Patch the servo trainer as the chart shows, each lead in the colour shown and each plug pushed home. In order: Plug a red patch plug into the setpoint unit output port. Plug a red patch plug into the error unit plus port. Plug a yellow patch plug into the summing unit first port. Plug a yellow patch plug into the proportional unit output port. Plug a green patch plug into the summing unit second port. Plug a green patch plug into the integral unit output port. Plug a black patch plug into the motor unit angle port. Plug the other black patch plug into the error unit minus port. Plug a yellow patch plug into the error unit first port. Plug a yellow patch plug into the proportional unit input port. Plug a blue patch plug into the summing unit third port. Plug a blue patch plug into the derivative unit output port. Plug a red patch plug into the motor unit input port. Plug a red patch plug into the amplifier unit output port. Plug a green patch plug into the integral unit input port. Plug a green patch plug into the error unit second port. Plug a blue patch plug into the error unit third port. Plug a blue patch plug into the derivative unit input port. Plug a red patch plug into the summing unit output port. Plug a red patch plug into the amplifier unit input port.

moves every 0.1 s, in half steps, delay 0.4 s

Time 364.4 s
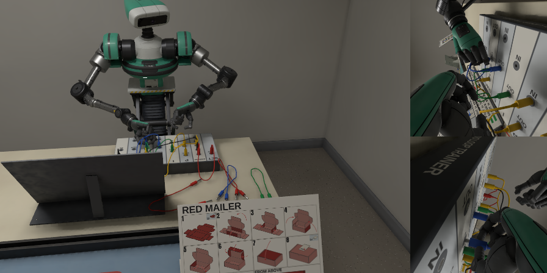C529 R431714613514546412599495513001t515535605i519557608m506545563r490543556l478542551e335683701 L472696620496565425600501495014t517474606i517433607m506457574r490460566l478461560e532669728

hold
R499520499
R500512500
R500506500
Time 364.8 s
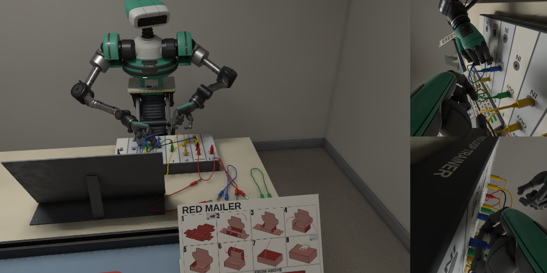C529 R431716613514546412599495513001t515535605i519557608m506545563r490543556l478542551e335683702 L472696620496565425600501495014t517474606i517433607m506457574r490460566l478461560e532669728

R500504500
hold
hold
Rt503513493i502487492 L503494500499498499500t500502500i500497500
